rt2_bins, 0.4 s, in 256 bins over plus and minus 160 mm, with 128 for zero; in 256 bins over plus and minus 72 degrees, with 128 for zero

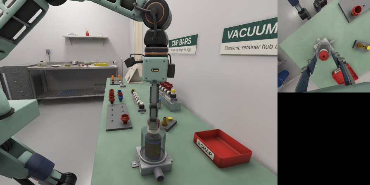R 583 -94 173, 0 0 -100, 28 96 0, 60. Camera 490 -461 366, 12 95 -29, 99 -12 0

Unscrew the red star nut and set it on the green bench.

0 128 128 126 128 128 129 144
